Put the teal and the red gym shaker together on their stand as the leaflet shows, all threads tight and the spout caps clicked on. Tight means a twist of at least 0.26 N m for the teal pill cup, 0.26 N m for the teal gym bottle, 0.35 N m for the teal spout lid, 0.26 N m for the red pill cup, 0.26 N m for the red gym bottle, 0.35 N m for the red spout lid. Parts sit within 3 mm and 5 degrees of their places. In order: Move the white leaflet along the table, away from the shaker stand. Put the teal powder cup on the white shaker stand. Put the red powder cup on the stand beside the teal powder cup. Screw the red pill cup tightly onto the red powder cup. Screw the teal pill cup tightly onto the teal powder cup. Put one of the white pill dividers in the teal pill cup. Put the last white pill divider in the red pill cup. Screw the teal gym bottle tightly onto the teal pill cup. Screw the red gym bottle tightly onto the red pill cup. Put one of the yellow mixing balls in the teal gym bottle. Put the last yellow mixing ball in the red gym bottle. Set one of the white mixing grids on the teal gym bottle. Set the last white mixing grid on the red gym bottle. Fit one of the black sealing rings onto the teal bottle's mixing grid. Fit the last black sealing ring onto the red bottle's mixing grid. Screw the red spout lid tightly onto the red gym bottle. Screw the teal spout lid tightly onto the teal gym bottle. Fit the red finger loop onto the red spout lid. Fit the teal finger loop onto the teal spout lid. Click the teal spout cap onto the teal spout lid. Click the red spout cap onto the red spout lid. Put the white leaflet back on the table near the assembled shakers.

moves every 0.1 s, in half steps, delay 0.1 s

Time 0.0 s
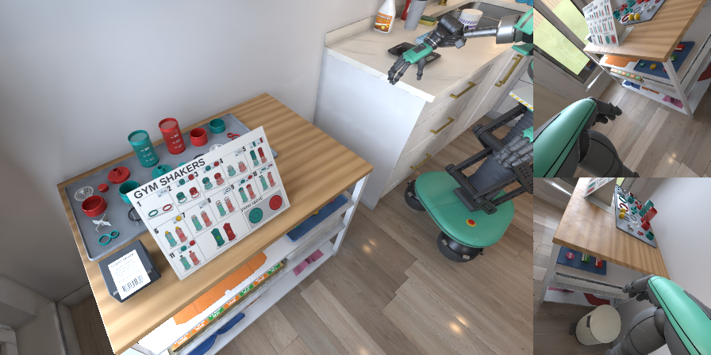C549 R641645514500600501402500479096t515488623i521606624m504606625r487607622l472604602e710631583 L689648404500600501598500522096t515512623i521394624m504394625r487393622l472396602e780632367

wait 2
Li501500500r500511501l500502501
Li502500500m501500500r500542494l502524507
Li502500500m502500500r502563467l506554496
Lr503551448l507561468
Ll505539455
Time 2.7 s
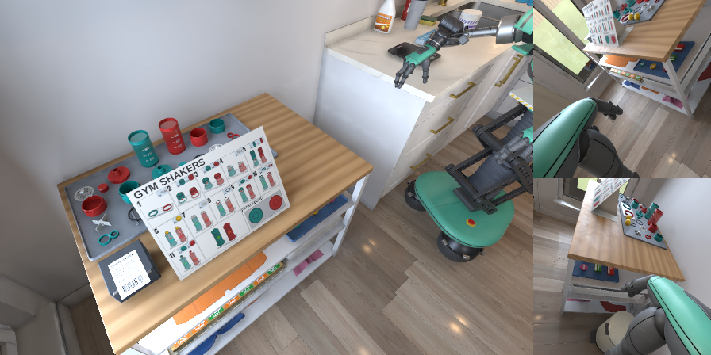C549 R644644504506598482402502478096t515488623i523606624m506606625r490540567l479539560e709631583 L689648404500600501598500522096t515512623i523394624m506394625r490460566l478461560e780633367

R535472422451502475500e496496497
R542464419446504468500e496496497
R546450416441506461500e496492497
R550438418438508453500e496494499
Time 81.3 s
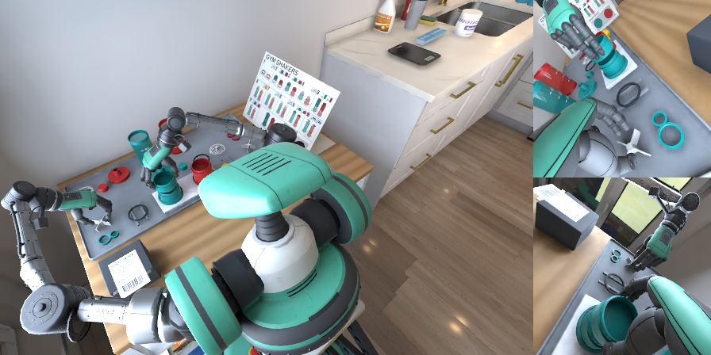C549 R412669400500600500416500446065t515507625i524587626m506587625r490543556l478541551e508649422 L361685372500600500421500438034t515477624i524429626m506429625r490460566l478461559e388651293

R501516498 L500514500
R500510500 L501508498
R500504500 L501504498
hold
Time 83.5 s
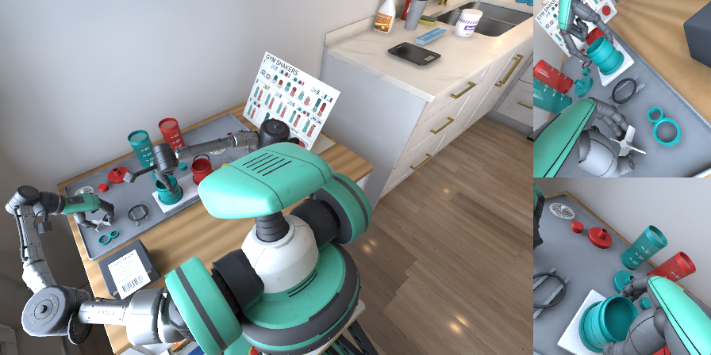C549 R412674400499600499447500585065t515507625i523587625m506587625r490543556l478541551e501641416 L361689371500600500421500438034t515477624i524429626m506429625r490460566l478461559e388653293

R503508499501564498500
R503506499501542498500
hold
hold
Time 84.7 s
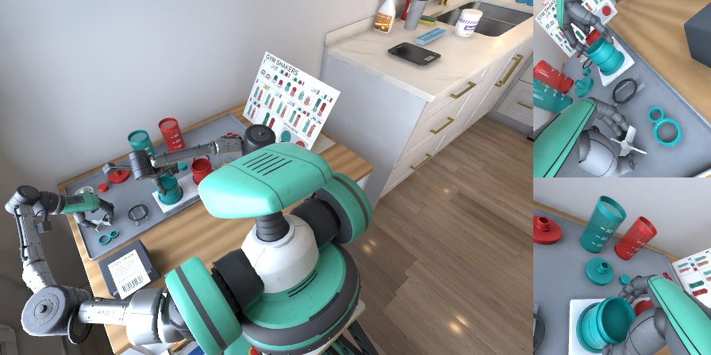C549 R412672399500600500495500600071t515504625i524590625m506589625r490543556l478541551e492637405 L361689371500600500421500438034t515477624i524429626m506429625r490460566l478461559e388653293

R501500503500460500500t500493500l500499503e535466528
R502498501500436500500r500498507l501497504e552464541
R503500499498418499500l501498505
R502502501498410499500l500500503
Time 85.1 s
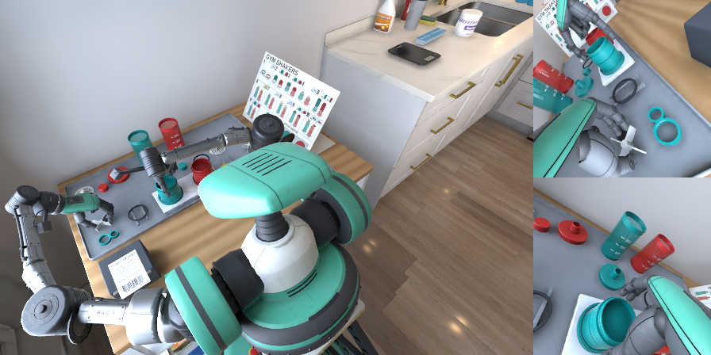C549 R412672399500600501459499591085t515497625i524597625m506597625r490541561l478539555e498631410 L361689371500600500421500438034t515477624i524429626m506429625r490460566l478461559e388653293

R499500502497406501500r500500502l500501503e560524554
R499500502497406501500r500500502l500500502
R500498500497406501500
R500498500499406502500r500500502e535536528
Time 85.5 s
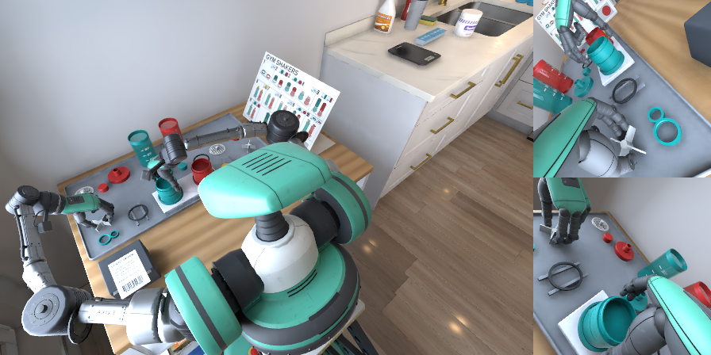C549 R412672400501600500410501544085t515497625i524597625m506597625r490540565l478539559e510636421 L361689372500600500421500438034t515477624i524429626m506429625r490460566l478461559e388653293

R499500502499408502500l501500501
R499498502497408501500 L500500500
R497500501497410501500
R498500499497426501500
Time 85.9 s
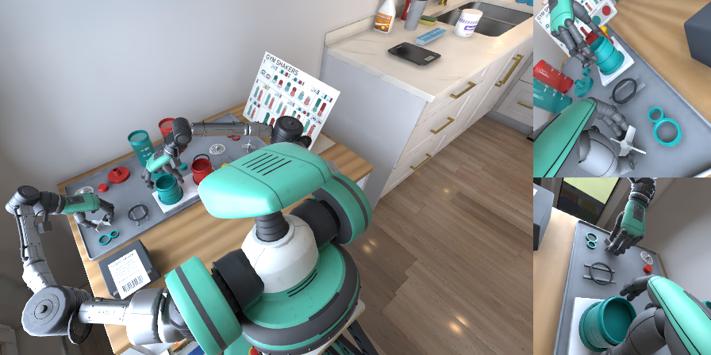C549 R412672400501600501403501476085t515497625i524597625m506597625r490540566l479539560e514644425 L361689372500600500421500438034t515477624i524429626m506429625r490460566l478461559e388653293

R500500500499446502500
R500498500499472502500
R500500500500492500500
hold
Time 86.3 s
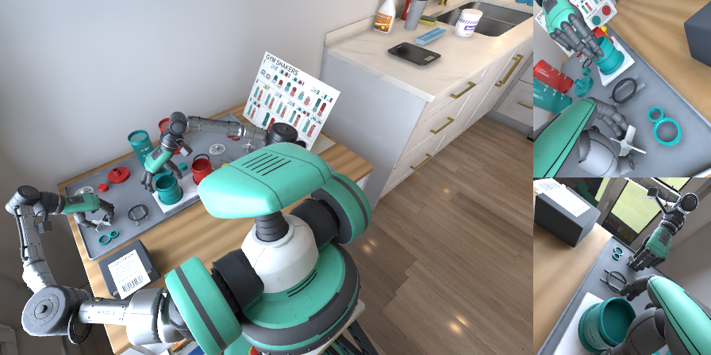C549 R411672400500600500416500446085t515497625i524597625m506597625r490541566l479539560e510648423 L361689372500600500421500438034t515477624i524429626m506429625r490460566l478461559e388653293

R500500500500500500500
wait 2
Rt500502500i500496500m500497500
Rt500508500i500490500m500492500
Rt500511500i500487500m500488500
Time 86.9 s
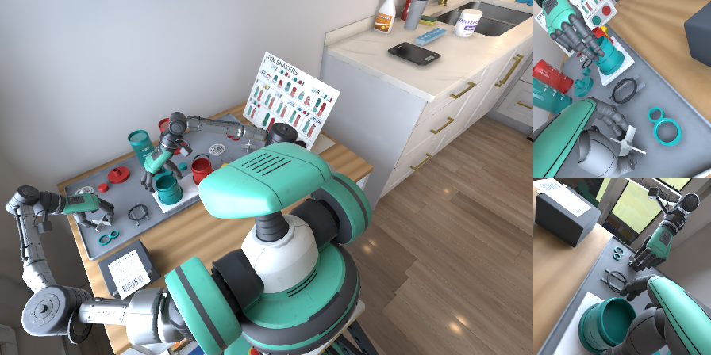C549 R411672400500600500416500446082t515498625i524594625m506595625r490541566l479539560e509649423 L361689372500600500421500438034t515477624i524429626m506429625r490460566l478461559e388653293

Rt500511500i500488500m500488500
Rt500502500i500499500m500495500
Rt500506500i500497500m500499499
R503504499t501519500i499491500m500493499r500500497l500500498
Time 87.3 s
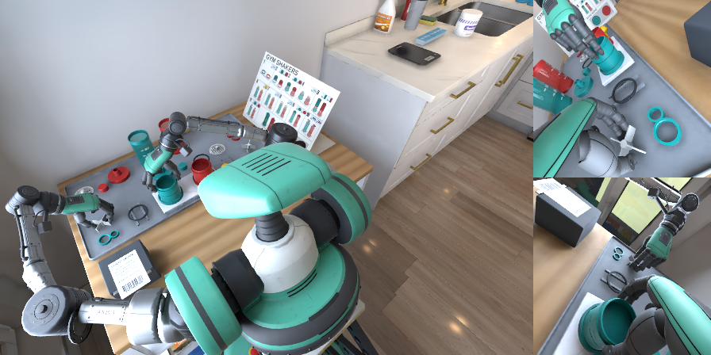C549 R411672400500600500416500446068t515503624i524587625m506587625r490541566l479539560e509649423 L361689372500600500421500438034t515477624i524429626m506429625r490460566l478461559e388653293

R503506499t502531497i499484499m500487498
R502508501t502533496i499482499m500485498l500500497
R500508500i498481498m500483497r500500497l501500497
R500508500t502532495
Rr500500497l501501498
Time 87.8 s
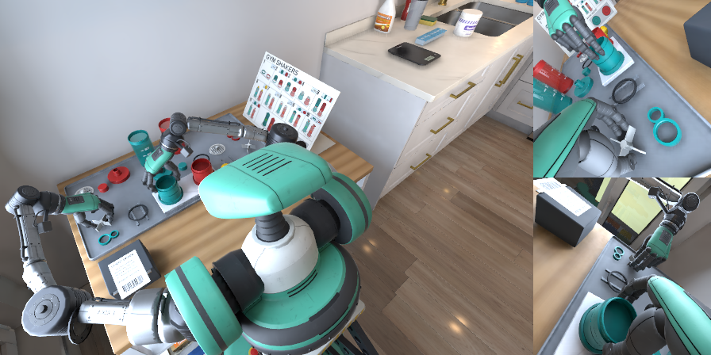C549 R412673400499600500416499446065t515506625i524586625m506587625r490540563l479539557e510649423 L361689371500600500421500438034t515477624i524429626m506429625r490460566l478461559e388653293

Rt502533495r499500497l500500498
R502510501
R502512501501504498500i499482499r500501497l500500498
R502512501501520498500
R502510501501540498500
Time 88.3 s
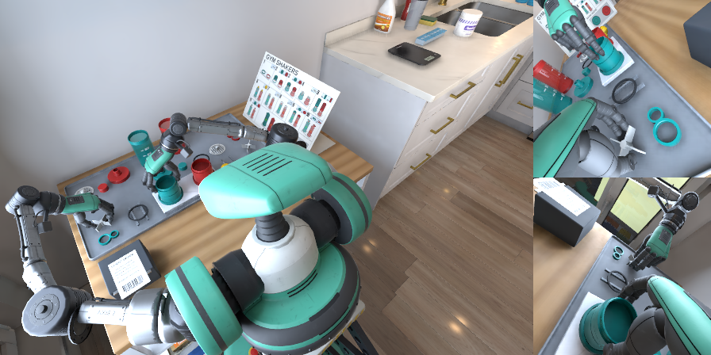C549 R412673400499600500414499448065t514506624i524586625m506586625r490541558l479540553e510649423 L361689371500600500421500438034t515477624i524429626m506429625r490460566l478461559e388653293

R502510501499564497500r499501498l500501499
R502510501499584497500
R503508502501592498500
R504508501501594498500t504533496r500502499l500501499
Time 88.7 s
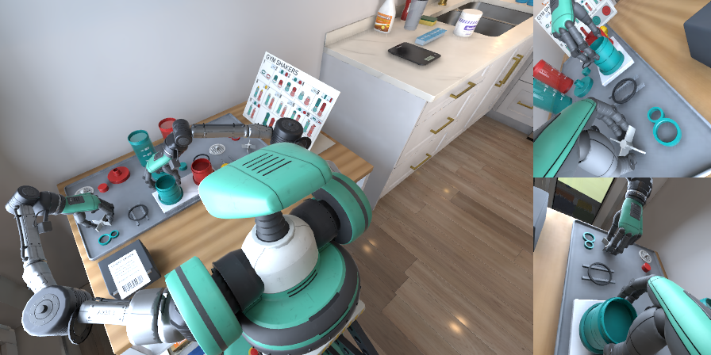C549 R412673400500600500400500497065t514506624i525586625m506587625r490542556l479541552e514645425 L361689371500600500421500438034t515477624i524429626m506429625r490460566l478461559e388653293

R503508499501594498500
R503508499501594498500
R503508499501594498500
R503508499501594498500
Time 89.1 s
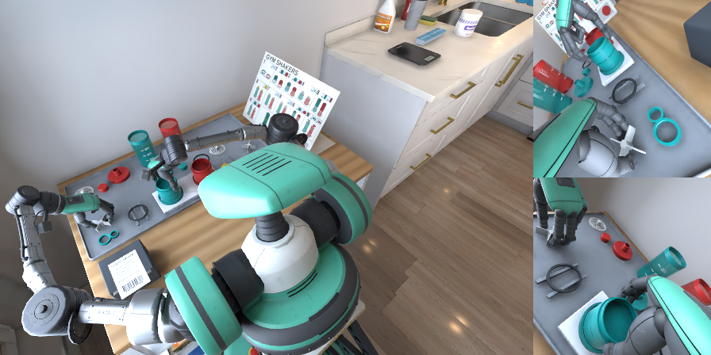C549 R412673400499600499421500561065t515506625i525586625m506587625r490543556l478542551e510639422 L361689371500600500421500438034t515477624i524429626m506429625r490460566l478461559e388653293

R503508499502596497500
R504508498502592497500
R502508497501574498500
R502508497501554498500
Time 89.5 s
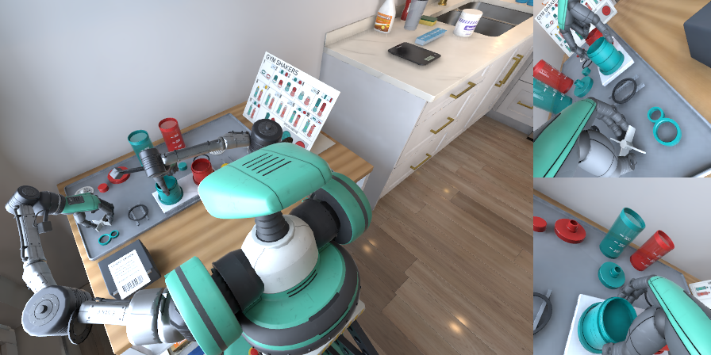C549 R412673400499600500477500597065t516506625i525586625m506587625r490543556l478542551e497636411 L361689371500600500421500438034t515477624i524429626m506429625r490460566l478461559e388653293

R502506497501530498500
hold
hold
R501498498t502525497i498486499m500488498
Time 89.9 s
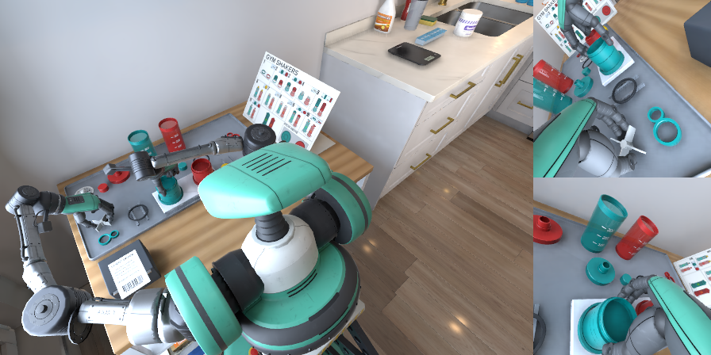C549 R412673400499600500495500600065t516506625i525586625m506587625r490543556l478542551e492636405 L361689372500600500421500438034t515477624i524429626m506429625r490460566l478461559e388653293

Rt501508500i499495500m500496500e501486496
R501498498t500499500i500501500m500501500
R503494499t500499500i500501500m500501500
Rt500499500i500502500m500502500e501488498
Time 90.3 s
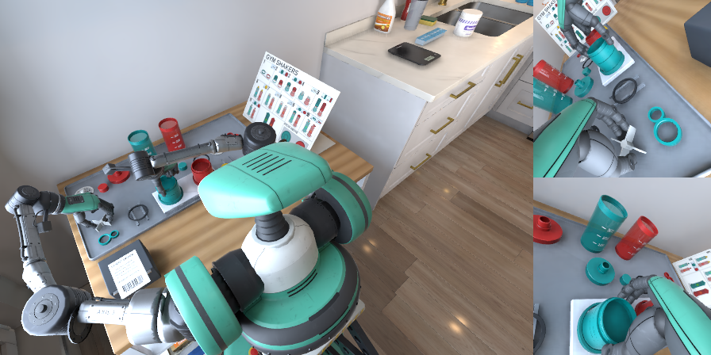C549 R412673399500600500495500600068t516504625i525587625m506588625r490543556l478542551e492634405 L361689372500600500421500438034t515477624i524429626m506429625r490460566l478461559e388653293

R500498500500498500500t500499500i500502500m500502500
R500498500500480500500t500495500i500506500m500505500r500499501l500499501e516484513
R501498498500458500500t499492500i499508500m500508500r500499502e532480528
R502500501500432500500t499494500r500498506l501498505
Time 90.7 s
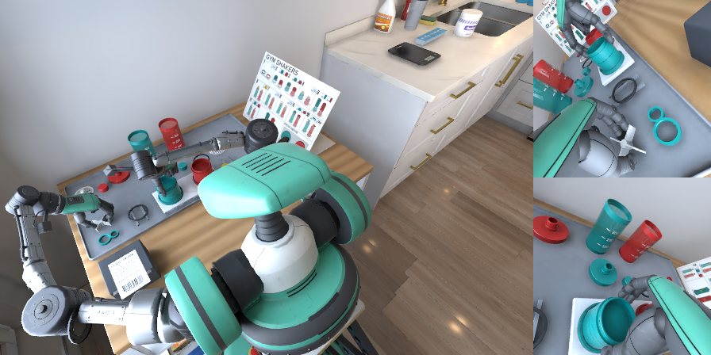C549 R412672399500600500484500599076t516501625i525592625m506592625r490543556l478541551e494632406 L361689371500600500421500438034t515477624i524429626m506429625r490460566l478461559e388653293

R502500501498410499500t499498500r500499504l501499504e561502560
R501500503498402499500r500498506l501498504
R501498503497400501500r500499505l500500504
R500500500497400501500l500500504e556534546
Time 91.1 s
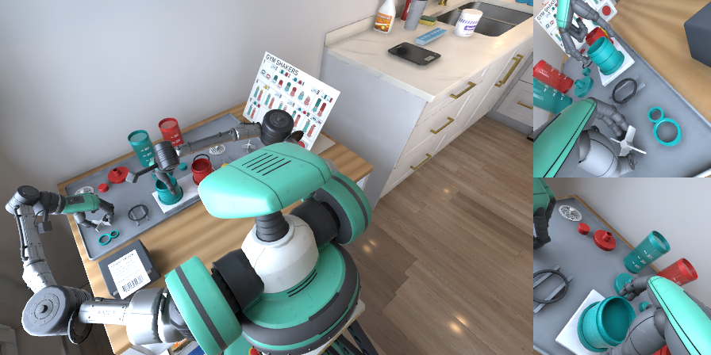C549 R412673400501600500427500568085t515496625i524597625m506597625r490540563l479539556e505632417 L361689372500600500421500438034t515477624i524429626m506429625r490460566l478461559e388653293

R500500500499400502500l500500502
R500498500499400502500r500500501l500500501
R499500502497400501500
R496498502497402501500
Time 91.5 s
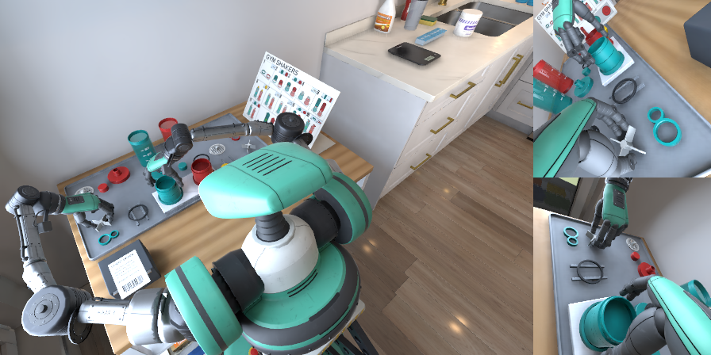C549 R412672400501600501400501500085t515497625i524597625m506597625r490540566l478539559e515640425 L361689371500600500421500438034t515477624i524429626m506429625r490460566l478461559e388653293

R497500501497400501500
R498500499497400501500e451522472
R499500497497404501500
R499498497499422502500
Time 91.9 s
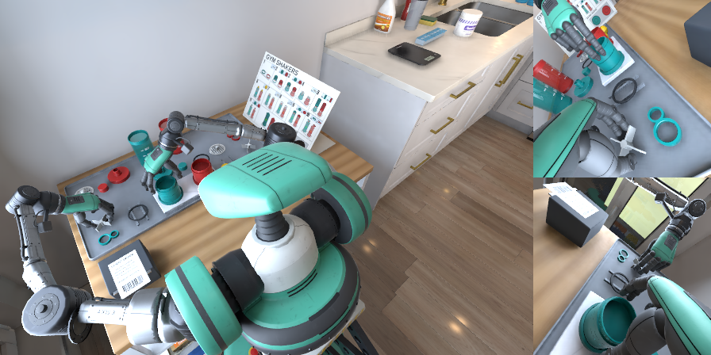C549 R412672400500600500426500433085t515497625i524597625m506597625r490540566l478539559e508648422 L361689372500600500421500438034t515477624i524429626m506429625r490460566l478461559e388653293

R499500497500442500500
R500498500500468500500
hold
R502500501
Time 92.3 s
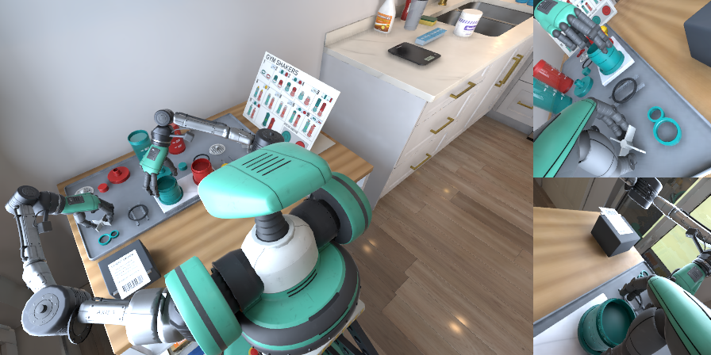C549 R411672399500600499455499411085t515497625i524597625m506597625r490540566l478539559e498647414 L361689371500600500421500438034t515477624i524429626m506429625r490460566l478461559e388653293

hold
hold
hold
Rt500505500i500494500m500494500
Rt500511500i500488500m500488500
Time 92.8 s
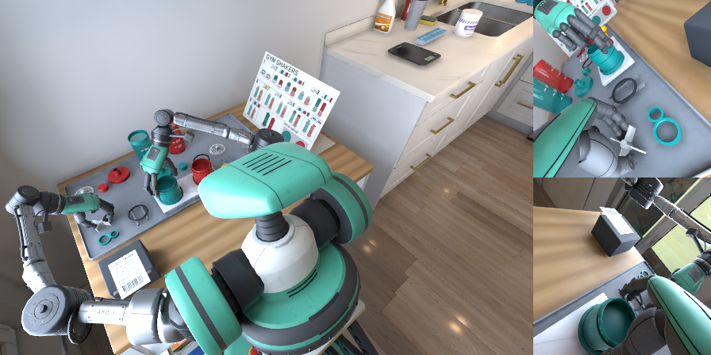C549 R411672399500600500454499411085t515497625i524597625m506597625r490540566l478539559e498647414 L361689372500600500421500438034t515477624i524429626m506429625r490460566l478461559e388653293

Rt500511500i500487500m500488500
Rt500510500i500490500m500489500
Rt500504500i500498500m500498500
R500504500t501517500i499493500m500494499r500500498l501500498
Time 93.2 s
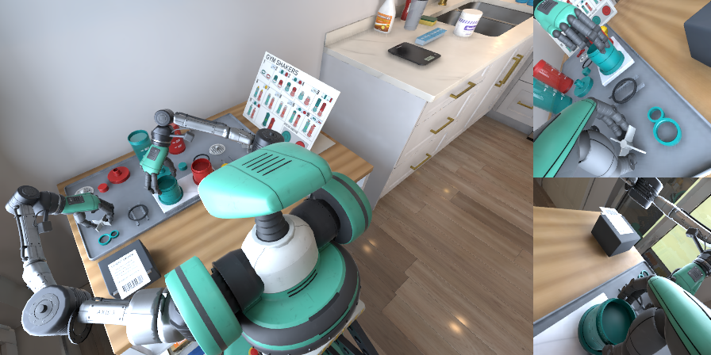C549 R411672399500600500454499411067t515504624i524586625m506586625r490540566l478539559e498647414 L361689372500600500421500438034t515477624i524429626m506429625r490460566l478461559e388653293

R500510500t502530497i498487499m500489498r500500497
R502514501t502533496i498484499m500485497l501501497
R502516501t502534495i499482499m500484497r500500497
R500518500501500498500t503533495r500500497l501500498
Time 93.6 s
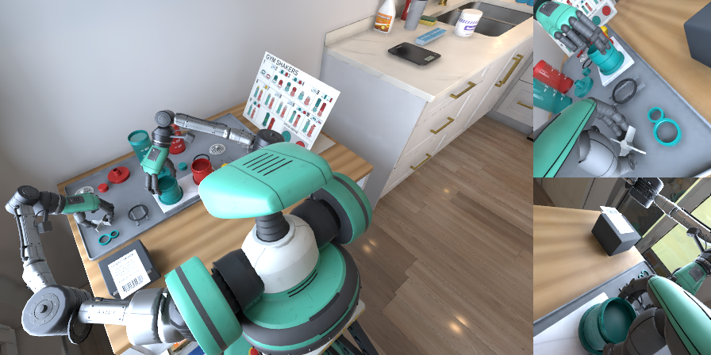C549 R411673399499600500454499411065t514506625i524586625m506586625r490540563l479540557e498648414 L361689371500600500421500438034t515477624i524429626m506429625r490460566l478461559e388653293

R500518500r500500497l500500498
R502520501r500500497l500500498
R502524501
R501528503r500501497l500501498
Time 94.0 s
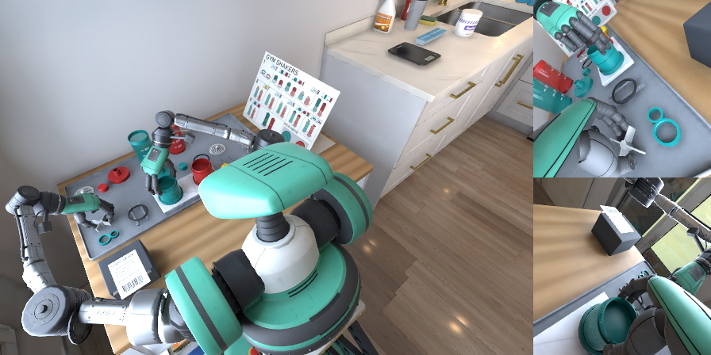C549 R411674399499600500454499411065t514506624i524586625m506585624r490540560l479540554e498648414 L361689371500600500421500438034t515477624i524429626m506429625r490460566l478461559e388653293

R501528503501510498500
R501524503501530498500
R501522503501556496500r499501499l500501498
R502522504501582496500
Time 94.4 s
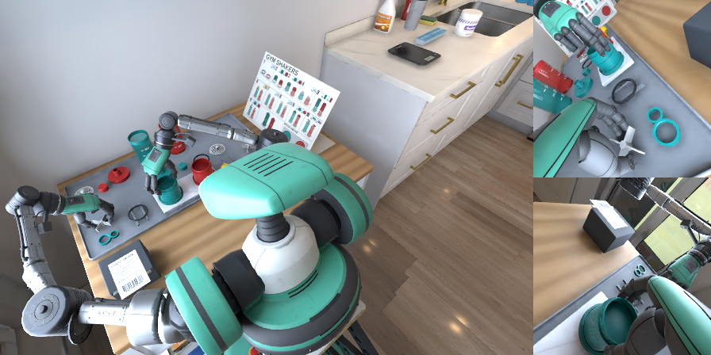C549 R411674399499600500441499419065t513505624i525585625m507585624r490541557l479541552e501649417 L361689371500600500421500438034t515477624i524429626m506429625r490460566l478461559e388653293

R502524504501598498500
R503524502501602498500r500501499
R503524502499600497500
R503524502499600497500
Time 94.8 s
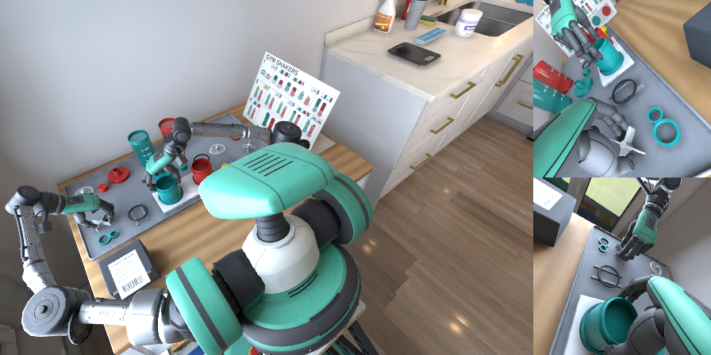C549 R411674399499600501405499468065t512506624i525585625m507586624r490542557l478542551e513648425 L361689371500600500421500438034t515477624i524429626m506429625r490460566l478461559e388653293

R504524501499602497500
R504524501499602497500
R504524501501594498500
R503524499502580497500
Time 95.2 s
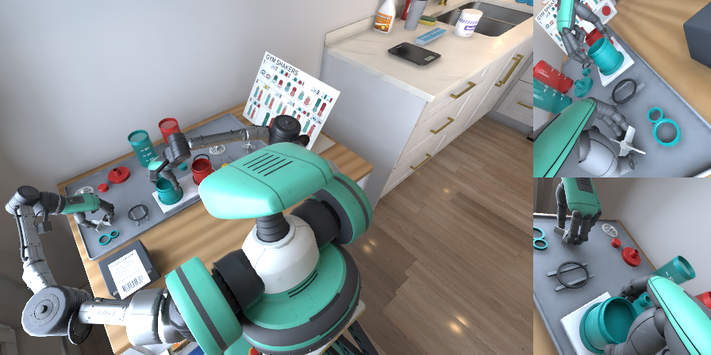C549 R412674400498600500413499549064t513506624i525586625m507586624r490542556l478542551e512641423 L361689371500600500421500438034t515477624i524429626m506429625r490460566l478461559e388653293

R503524499501564496500
R504524501501552496500
R504524501499538497500
hold
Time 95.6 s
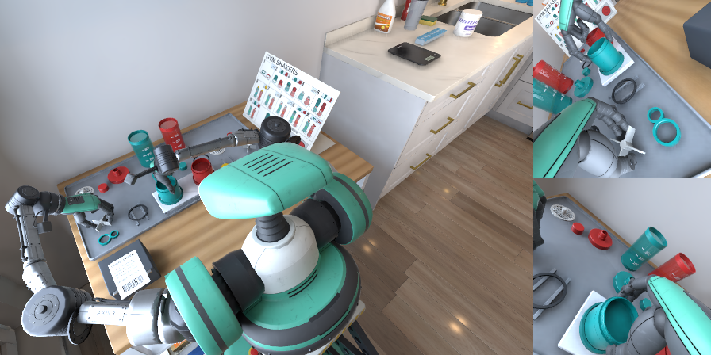C549 R412674399498600501442498581064t510507624i526586625m508587624r490542556l478542551e503638417 L361689371500600500421500438034t515477624i524429626m506429625r490460566l478461559e388653293

hold
hold
hold
hold
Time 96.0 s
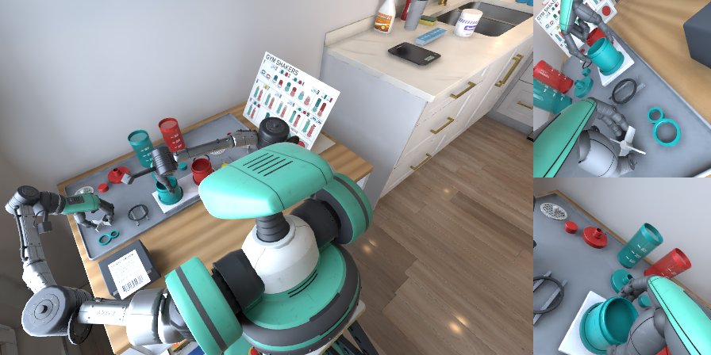C549 R412674399498600501445498583064t509507624i526586625m508587624r490542556l478542551e502638416 L361689371500600500421500438034t515477624i524429626m506429625r490460566l478461559e388653293

R504524501499510494500
R504524501498526496500
R504524501498532496500
R504524501499530497500
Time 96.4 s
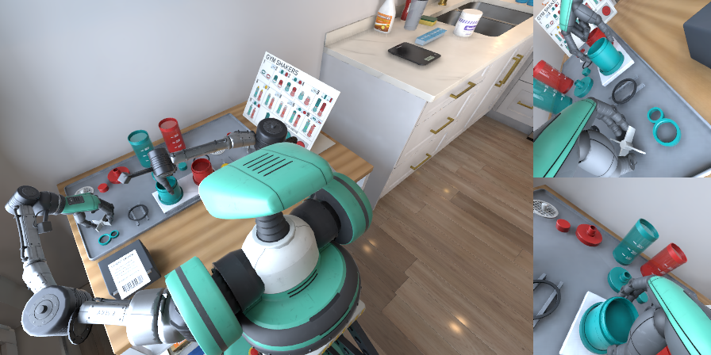C549 R412674399498600501454499589064t508507624i526586625m508587624r490542556l478542551e501638415 L361689371500600500421500438034t515477624i524429626m506429625r490460566l478461559e388653293

R504524501499522497500
R504522501498514496500t508532496
hold
R504524501
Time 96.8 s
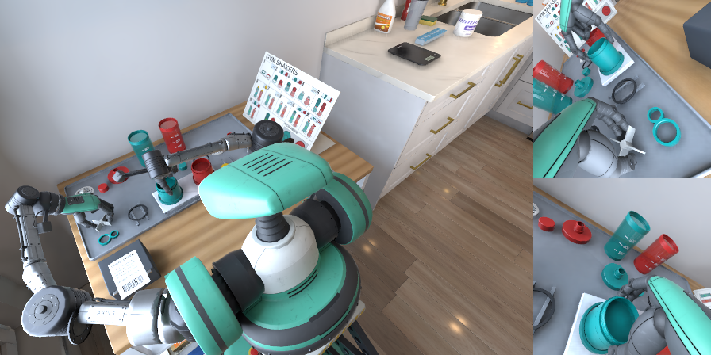C549 R412674399499600501465499593064t507508623i527586625m508587624r490542556l478542551e498638412 L361689371500600500421500438034t515477624i524429626m506429625r490460566l478461559e388653293

hold
hold
R504524501499508497500
R504522501499518497500
R504522501498524496500
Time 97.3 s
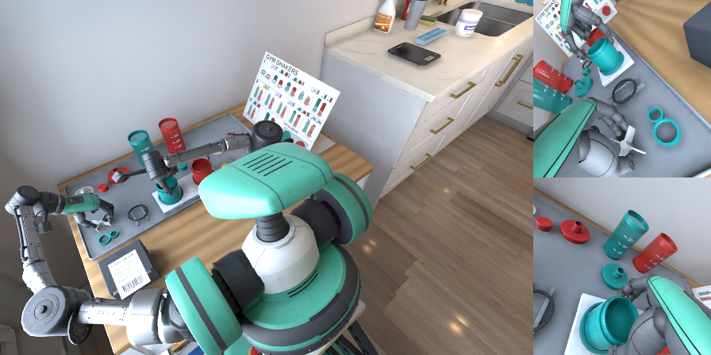C549 R412674399498600501466499594064t507508623i527586625m508587624r490542556l478542551e497638412 L361689371500600500421500438034t515477624i524429626m506429625r490460566l478461559e388653293

R506524499498524496500
R506524499499518497500
hold
hold
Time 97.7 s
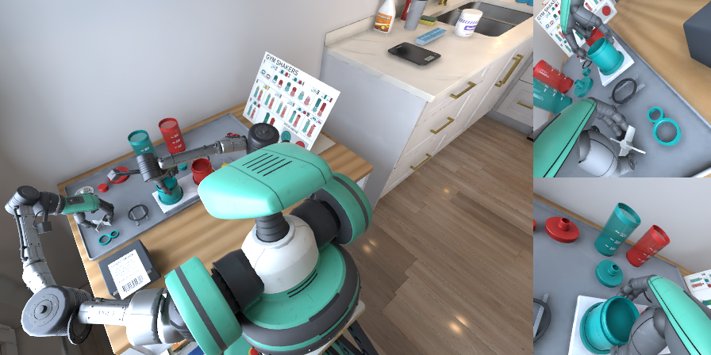C549 R411675399499600501479499598063t504508623i527585625m509588624r490542556l478542551e495638409 L361689371500600500421500438034t515477624i524429626m506429625r490460566l478461559e388653293

R506522499497504498500
hold
hold
R506514499t506516500i497491500m499491500 Lt500494500i500506500m500506500
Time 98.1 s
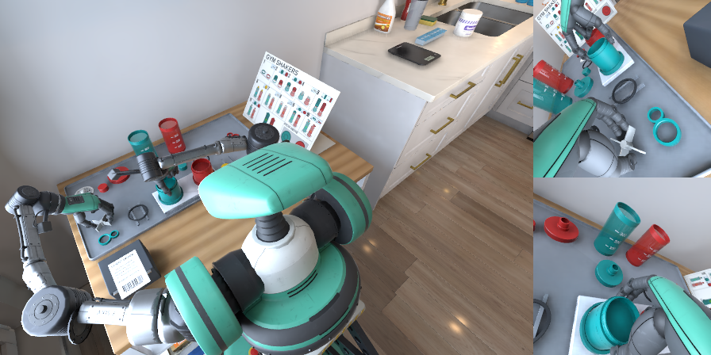C549 R411675399499600501479499598063t505508623i527585625m509588624r490542556l478542551e495638409 L361689371500600500421500438034t515477624i524429626m506429625r490460566l478461559e388653293

R506506499t499500500i500499500m500499500e499490497 Lt500488500i500512500m500511500
R506502499t499499500i500501500m500501500e499486497 Lt500496499i500502499m500502499
R504498501t499499500i500501500m500501500e499488497 Lt500491498i499504499m500504499r500500498l500500498
R503498499t500499500i500502500m500502500e499490497 Lt500501500i500501500m500505500r500500501l501500500
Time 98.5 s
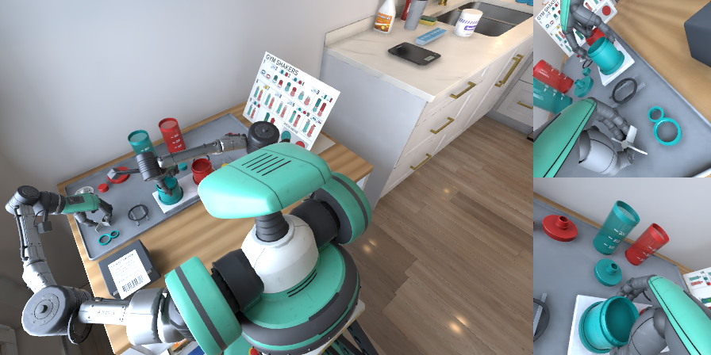C549 R412675399500600500480500598067t504506623i528587625m509589625r490542556l478542551e495636409 L361689372500600500421500438020t515470624i524436625m506435625r490460566l478461559e388653293

R501496498t500498500i500502500m500503500 Lt500497500i500504500m500503500r500499500
Rt504491500i498508500m499508500r500500503l500499503 Lt501493498i499506498m500503498r500499498l500500499
Rt507490501i497509500m498508501r500499504 Lt501486496i499506498m499503498r500500497l500500497
Rt508493501i497506500m498505501r500497504l501498506 Lm499504498r500500497
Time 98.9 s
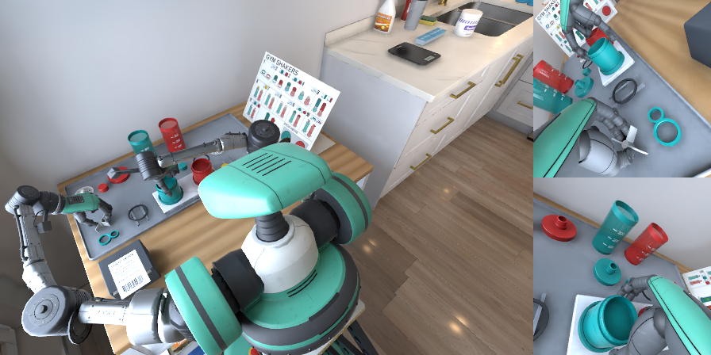C549 R412674399500600500481500598078t506501623i527593626m508595625r490542558l478541552e495635409 L361689371500600500421500438015t515468624i523439625m507438625r490459564l479461558e388653293

Rt506498501i498502500m499500500r500499505l500499504 Lm499506498r500500497l501499498
Rt504501501r500499505l500500503 Li500505499r500500497l501499498
R500498500r500500504l500500502 L500498500r500500497l501499498
R500490500 L500490500m500506498r500500497l500500498
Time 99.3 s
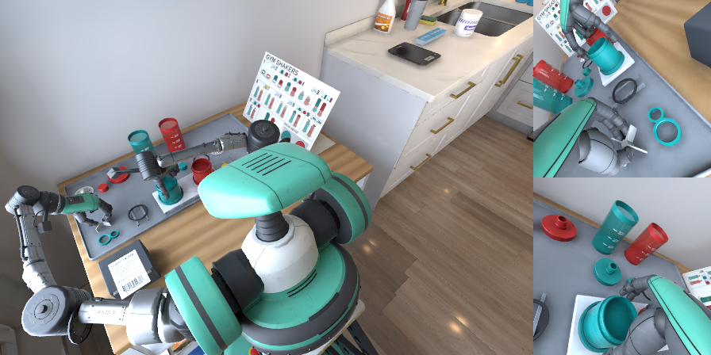C549 R412674399500600500481500598085t514496625i524597625m507597625r490540564l478540557e495635408 L361689372500600500421500438014t515467624i523439625m506438625r490460561l479460555e388653293

R500478500t501500500r500500502e502478494 L500482500
R500464500r500500501l501500501e507460490 L501472498r500499497l500500498
R503458499e508456488 L501464498
R503466499e504470491 L502468501
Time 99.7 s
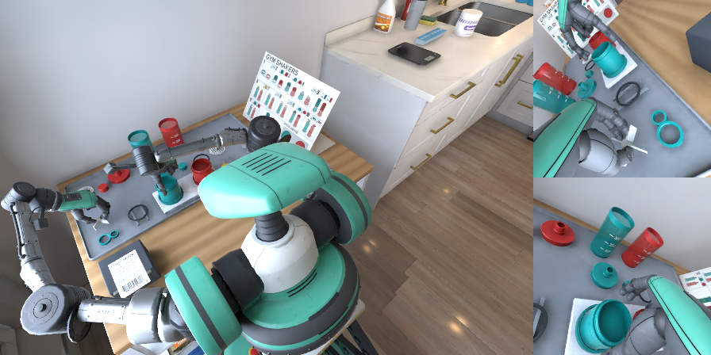C549 R412668399500600500481500598085t515497625i524597625m507597625r490540566l479540559e495630407 L361684371500600500421500438013t516467624i524440625m506438625r490459558l479460553e388652293

R500478500i499500500l500499501e500478493 L502480501t500488496i499505498m499507497r499499499l500499499
R499492502e502488494 L500492500
hold
hold
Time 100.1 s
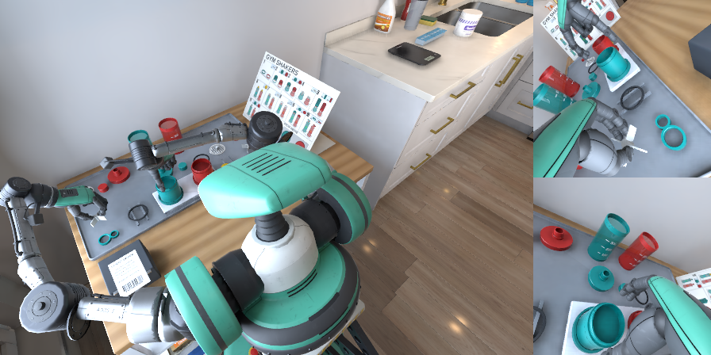C549 R412664399500600500481500598085t515497625i523597625m507597625r490540566l479539560e496625405 L361680372500600500421500438012t515466623i523440625m506438625r490458556l478459552e388650294

hold
R509496508t500504500i500495500m500494500 L506490502
R523494520500498500500t500510500i500489500m500488500 L513478506500502500500
R541492539500494500500t500511500i500489500m500488500 L526460515499508502500
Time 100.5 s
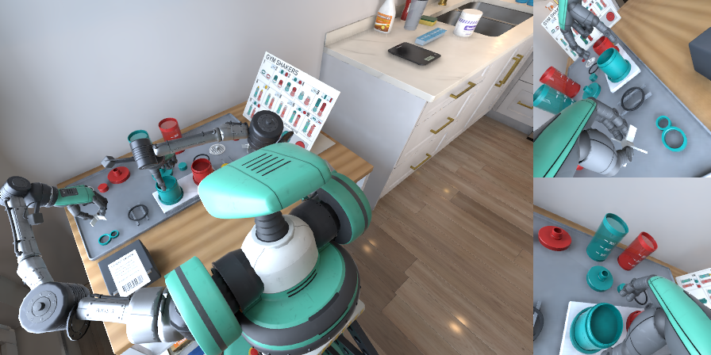C549 R413664401500600500480500598080t515499625i523594626m507593625r490540566l478539560e497625406 L362679372500600500421500438013t515467623i523440625m506438625r490458556l478459552e388650294

R557490555500490500500t500510500i500489500m500488500 L541444522499514502500
R571492566500486500500t500510500i500488500m500488500 L556438532500516500500
R579494573498486499500t500509500i500488500m500488500e592502563 L568440538500520500500
R581496577498486499500t500509500i500490500m500495500e600506556 L580454543500520500500
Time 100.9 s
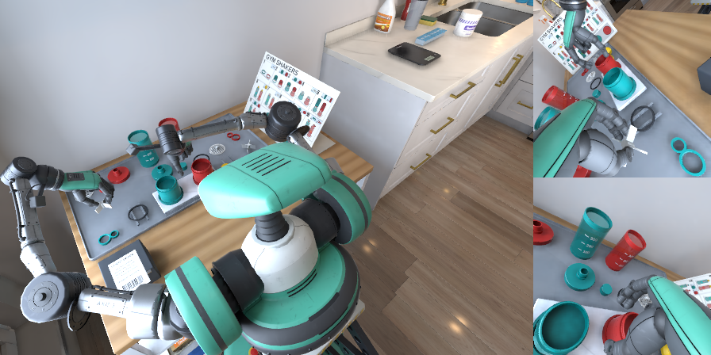C549 R426662413499600500472500596050t515512625i523579626m507577625r490540566l478539560e510625418 L371667377500600500415500447013t515467623i523439625m506438625r490458556l478459552e388647299

R581498577501484498500t500509500m500496500e603510547 L585470546500520500500
R580502575501484498500t500501500i500498500e603516539 L588486548498520499500
R579502576498484499500t501506499i500495499m499494499r500501498l501501498e603520529 L590492550501520498500
R581506577498484499500t500501500i500499500m499500500r500501500l501500500e603526522 L591500548501520498500e509496542
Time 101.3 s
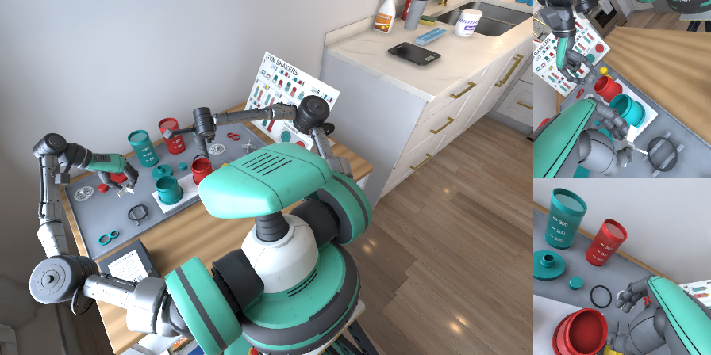C549 R444662430499600500461499592037t515520625i523571626m507571625r490540566l478539560e533627428 L390661387499600500408499461013t515467623i523439625m506438625r490458556l478459552e389644307

R579510576500484500500t500507499i500497500m500499500e601528514 L589502547500520500500e512494547
R579518573500484500500t500501500i500502500m500502501r500500501l500500501e599532506 L580504543500518500500e515498543
R579526573500484500500e595534498 L565510536501514498500e512502537
R575538571498484499500t500498500 L542512523501510498500
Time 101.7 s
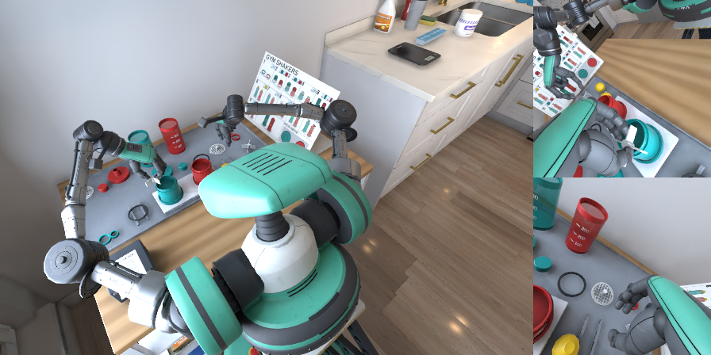C549 R459664444499600500451500587030t515525624i523569625m506570625r490541566l479539560e555633431 L407662396499600500404499473013t515467623i523439625m506438625r490458556l478459552e392643316

R571546566498486499500 L524510514
R561546557500488500500 L513504506
R550542547502490501500
R536532533500494500500
